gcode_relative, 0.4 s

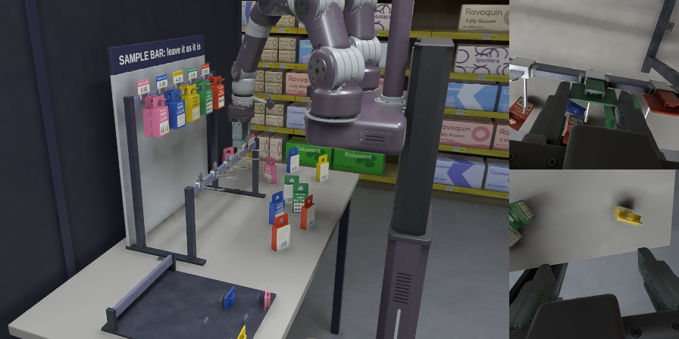R 217 -378 1078, 0 0 -100, -1 -100 0, 94. L 396 -58 1055, 5 -1 -100, -1 -100 1, 53. Base. Camera -136 1253 1480, 32 -88 -35, -94 -35 1

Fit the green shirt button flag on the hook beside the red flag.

T2 G91 G1 X0.1 Y0.0 Z1.0 A0.1 B-0.2 C-0.1 S65.8
